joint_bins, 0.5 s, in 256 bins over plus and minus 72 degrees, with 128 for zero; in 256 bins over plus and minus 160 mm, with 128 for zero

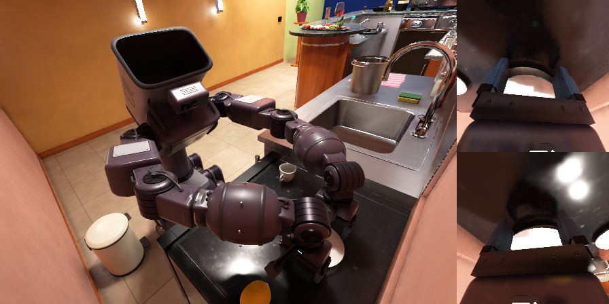R joints 139 50 -89 55 -76 87 124, 926 -152 29, 0 5 -100, -100 0 0, 80. L joints 137 28 -74 37 91 -93 -52, 926 -6 26, 0 -6 -100, 100 0 0, 80. Torso joints 40. Camera 1024 -446 570, -61 54 -58, 71 70 -9

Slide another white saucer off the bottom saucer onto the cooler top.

129 144 129 157 128 126 141 217 128 139 126 160 132 128 150 217 128
